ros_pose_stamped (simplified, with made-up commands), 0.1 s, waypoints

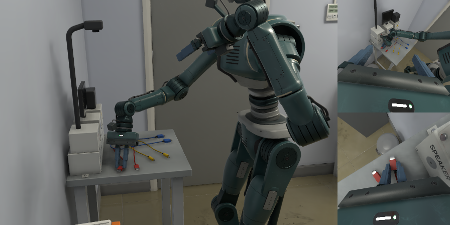R 544 47 19, 14 41 -90, 94 -33 0, 16. L 316 280 447, 45 -74 -50, -84 -54 3, 110. Base. Camera 554 1237 576, -15 -94 -29, -99 17 -2
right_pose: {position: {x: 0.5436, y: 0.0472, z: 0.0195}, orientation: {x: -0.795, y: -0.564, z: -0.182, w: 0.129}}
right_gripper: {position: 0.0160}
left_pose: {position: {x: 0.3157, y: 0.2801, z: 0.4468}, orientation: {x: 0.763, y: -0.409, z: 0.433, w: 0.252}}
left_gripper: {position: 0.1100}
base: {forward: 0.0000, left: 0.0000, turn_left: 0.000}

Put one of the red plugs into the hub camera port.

right_pose: {position: {x: 0.5438, y: 0.0314, z: 0.0503}, orientation: {x: -0.832, y: -0.507, z: -0.194, w: 0.119}}
right_gripper: {position: 0.0005}
left_pose: {position: {x: 0.3154, y: 0.2801, z: 0.4466}, orientation: {x: 0.763, y: -0.409, z: 0.433, w: 0.252}}
base: {forward: 0.0006, left: 0.0007, turn_left: 0.000}
